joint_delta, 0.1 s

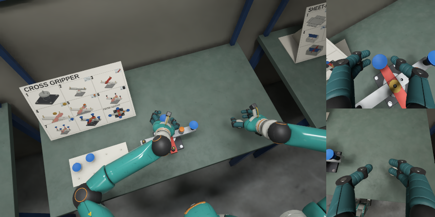R joints 128 98 -123 133 -116 47 -25, 466 -301 171, 62 8 -78, 13 -99 0, 36, tips 0 -27 146, 12 26 146, -12 26 147. L joints 78 40 -59 107 -140 73 -46, 569 -4 143, 67 -29 -68, -54 -82 -18, 46, tips 0 32 145, 12 -31 147, -12 -31 147. Torso joints 476. Base. Camera 198 133 1108, 39 -13 -91, -30 -95 1

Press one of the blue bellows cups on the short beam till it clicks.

R500500500500500500500501t500500500i500500500m500500500 L510480496502494519516501t500500500i500500500m500500500 B500500500
